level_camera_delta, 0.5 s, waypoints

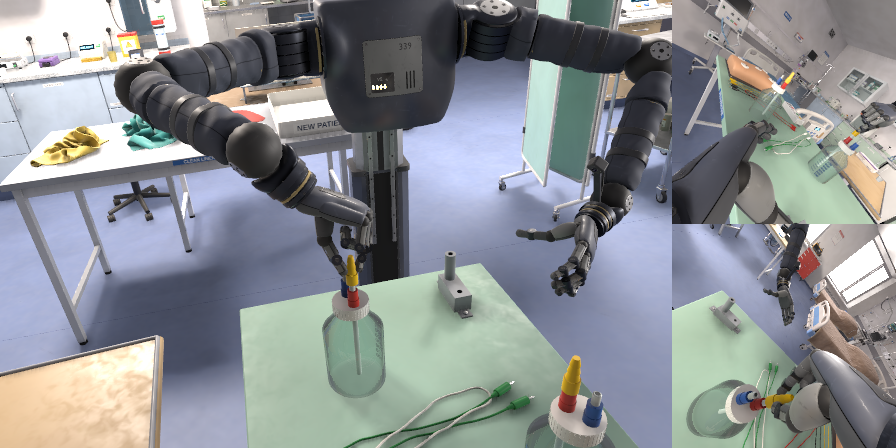R -10 411 615, 8 98 -18, 98 -4 20, 2, tips 15 33 124, 16 56 126, 7 45 63, -10 43 56, -22 42 51. L 314 511 754, -96 26 -5, -5 0 100, 96, tips 15 30 112, 21 -124 112, 4 -124 114, -13 -125 110, -29 -120 89. Base. Camera 652, -4 48 87, 100 8 0

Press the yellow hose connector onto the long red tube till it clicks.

R500506500500500500498t501513495i502487495m500499501r500500500l500500500 L500500500t500501499i500500500m500500500r500500500l500500500 B500500500
